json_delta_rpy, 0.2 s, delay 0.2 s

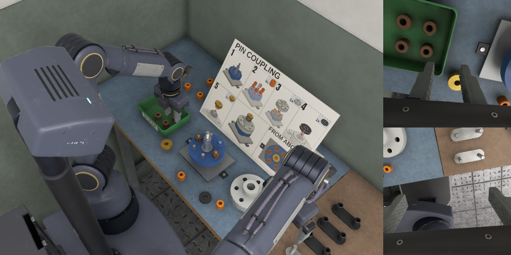R 351 -230 277, 0 0 -100, 0 -100 0, 110. L 378 289 100, 1 0 -100, 23 -97 1, 34. Base. Camera -32 -420 1133, 34 49 -80, 82 -57 0

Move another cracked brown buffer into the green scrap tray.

{"left": {"position": {"x": 6.7, "y": -26.6, "z": 16.5}, "rotation": {"roll": 0.2, "pitch": 0.1, "yaw": -22.6}}}
